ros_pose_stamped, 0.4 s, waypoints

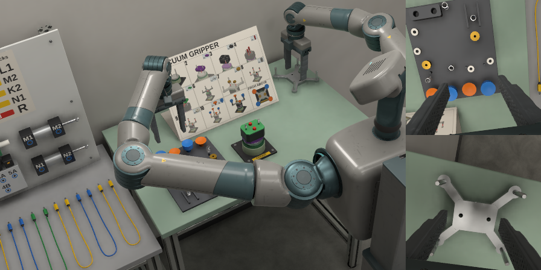R 801 -153 41, 0 0 -100, -99 -16 0, 86. L 543 449 179, 0 0 -100, -9 100 0, 80. Base. Camera -773 725 1355, 71 -21 -67, -37 -92 -11
right_pose: {position: {x: 0.8014, y: -0.1532, z: 0.0406}, orientation: {x: 0.763, y: -0.647, z: -0.001, w: 0.001}}
right_gripper: {position: 0.0857}
left_pose: {position: {x: 0.5427, y: 0.4493, z: 0.1790}, orientation: {x: 0.046, y: -0.999, z: 0.001, w: 0.002}}
left_gripper: {position: 0.0804}
base: {forward: 0.0000, left: 0.0000, turn_left: 0.000}

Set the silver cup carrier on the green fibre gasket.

right_pose: {position: {x: 0.7986, y: -0.1529, z: 0.0145}, orientation: {x: 0.760, y: -0.650, z: -0.001, w: -0.003}}
left_pose: {position: {x: 0.5433, y: 0.4500, z: 0.1783}, orientation: {x: 0.047, y: -0.999, z: -0.001, w: 0.001}}
base: {forward: 0.0000, left: -0.0001, turn_left: 0.000}
